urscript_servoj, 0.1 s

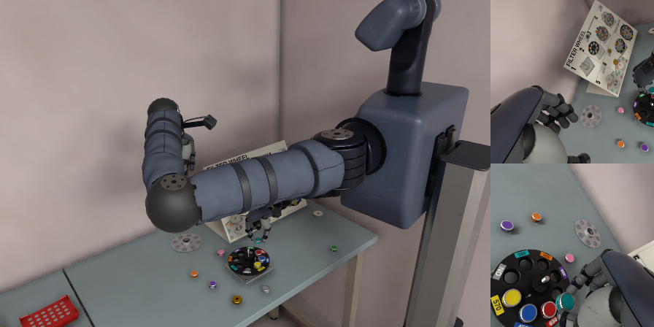R joints 24 13 -62 98 5 -68 39, 448 48 105, 0 -1 -100, 89 45 -1, 10, tips 15 28 124, 16 63 125, 6 45 63, -10 43 56, -22 42 51. L joints 86 74 -75 111 101 -65 -14, 489 280 432, 0 0 -100, -64 77 0, 42, tips 15 -18 125, 21 -75 125, 4 -75 125, -12 -76 122, -27 -78 109. Torso joints 921. Camera -285 844 891, 63 -65 -42, -72 -69 -3
servoj([0.4253, 0.2255, -1.0862, 1.7025, 0.0839, -1.1928, 0.6875]) # right
rq_move(227) # right
set_thumb([0.015, 0.028, 0.124]) # right
set_index([0.016, 0.063, 0.125]) # right
set_middle([0.006, 0.045, 0.063]) # right
set_ring([-0.010, 0.043, 0.056]) # right
set_little([-0.022, 0.042, 0.051]) # right
servoj([1.4979, 1.2941, -1.3106, 1.9399, 1.7696, -1.1270, -0.2480]) # left
rq_move(143) # left
set_thumb([0.015, -0.018, 0.125]) # left
set_index([0.021, -0.075, 0.125]) # left
set_middle([0.004, -0.075, 0.125]) # left
set_ring([-0.012, -0.076, 0.122]) # left
set_little([-0.027, -0.078, 0.109]) # left
set_torso([0.921])

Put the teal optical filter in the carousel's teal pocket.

servoj([0.5369, 0.1505, -1.1598, 1.5539, 0.2870, -1.0476, 0.4411]) # right
rq_move(255) # right
set_thumb([0.016, 0.039, 0.121]) # right
set_index([0.017, 0.054, 0.122]) # right
set_middle([0.006, 0.044, 0.063]) # right
set_ring([-0.010, 0.043, 0.055]) # right
set_little([-0.022, 0.041, 0.052]) # right
servoj([1.4975, 1.2957, -1.3105, 1.9401, 1.7707, -1.1268, -0.2495]) # left
set_thumb([0.015, -0.018, 0.124]) # left
set_index([0.021, -0.076, 0.125]) # left
